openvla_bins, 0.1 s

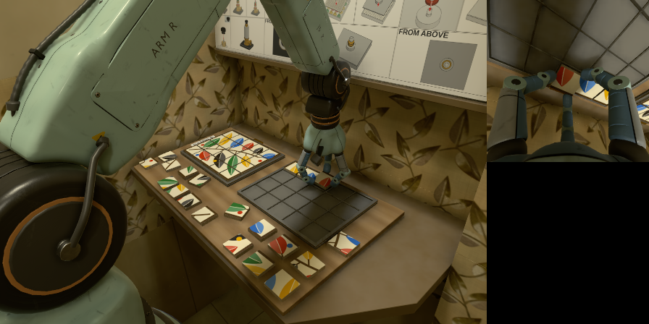R 194 36 788, 13 80 59, -61 -40 68, 45, tips 0 -29 145, 28 15 146, -27 15 146. Base. Camera 1294, -9 -85 -51

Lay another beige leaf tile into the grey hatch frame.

128 129 129 128 128 128 54 128 128 128 128 128 128 128 128 128 128 128 128
